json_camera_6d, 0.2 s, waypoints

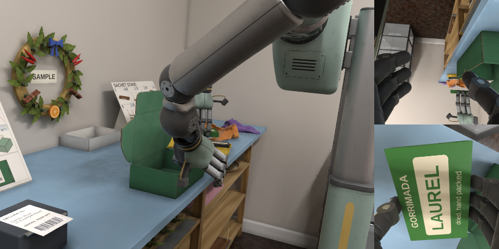R 50 20 1292, -9 98 18, 9 19 -98, 80, tips 0 -52 145, 23 46 146, 0 46 146, -23 46 147. L 39 118 842, 24 56 80, -92 -14 37, 65, tips 0 43 145, 23 -40 147, 0 -40 147, -23 -41 147. Base. Camera 391, 8 -98 -18
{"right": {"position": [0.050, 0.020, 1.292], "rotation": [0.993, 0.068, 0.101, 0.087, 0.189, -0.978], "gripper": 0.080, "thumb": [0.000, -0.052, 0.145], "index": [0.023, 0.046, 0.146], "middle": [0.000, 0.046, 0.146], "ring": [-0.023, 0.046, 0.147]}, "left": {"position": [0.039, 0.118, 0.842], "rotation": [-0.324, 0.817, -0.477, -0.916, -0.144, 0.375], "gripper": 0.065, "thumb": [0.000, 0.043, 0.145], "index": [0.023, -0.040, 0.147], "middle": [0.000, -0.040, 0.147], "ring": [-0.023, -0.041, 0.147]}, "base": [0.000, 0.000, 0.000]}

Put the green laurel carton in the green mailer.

{"right": {"position": [0.043, 0.027, 1.233], "rotation": [0.990, 0.103, -0.096, -0.113, 0.173, -0.978], "gripper": 0.065, "thumb": [0.000, -0.043, 0.145], "index": [0.023, 0.040, 0.146], "middle": [0.000, 0.041, 0.146], "ring": [-0.023, 0.041, 0.146]}, "left": {"position": [0.039, 0.118, 0.842], "rotation": [-0.322, 0.816, -0.481, -0.916, -0.141, 0.375], "gripper": 0.065, "thumb": [0.000, 0.042, 0.145], "index": [0.023, -0.041, 0.147], "middle": [0.000, -0.040, 0.147], "ring": [-0.023, -0.041, 0.147]}, "base": [-0.001, 0.000, 0.000]}
